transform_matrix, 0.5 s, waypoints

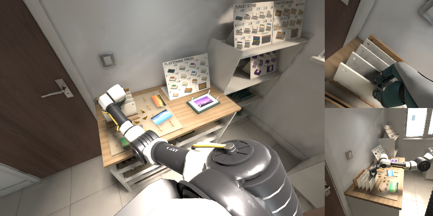R 667 -203 119, 0 0 -100, 96 -27 0, 0, tips 16 40 124, 25 53 125, 7 53 124, -10 40 62, -21 40 56. Base. Head -40 46. Camera 57 -54 707, 53 -44 -72, -64 -77 0
matrix: 0.266 0.964 0.003 0.667 0.964 -0.266 0.000 -0.203 0.001 0.003 -1.000 0.119; gripper: 0.000; thumb: 0.016 0.040 0.124; index: 0.025 0.053 0.125; middle: 0.007 0.053 0.124; ring: -0.010 0.040 0.062; little: -0.021 0.040 0.056
base: 0.000 0.000 0.000
head: -0.698 0.804

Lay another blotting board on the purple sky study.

matrix: 0.266 0.964 0.003 0.666 0.964 -0.266 0.001 -0.202 0.001 0.002 -1.000 0.121; thumb: 0.019 0.069 0.109; index: 0.021 0.040 0.118; middle: 0.005 0.041 0.117; ring: -0.010 0.041 0.058; little: -0.021 0.041 0.052
